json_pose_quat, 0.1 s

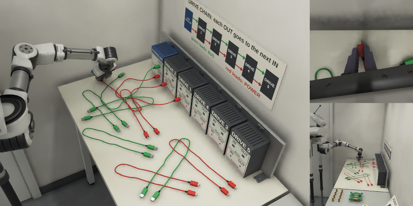R 661 478 19, -13 48 -87, 96 27 1, 14. Base. Camera 337 -820 1053, 32 66 -68, 90 -43 1
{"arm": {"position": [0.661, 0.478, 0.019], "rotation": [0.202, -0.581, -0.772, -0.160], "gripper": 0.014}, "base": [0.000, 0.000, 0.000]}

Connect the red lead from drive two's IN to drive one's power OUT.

{"arm": {"position": [0.661, 0.478, 0.021], "gripper": 0.000}}
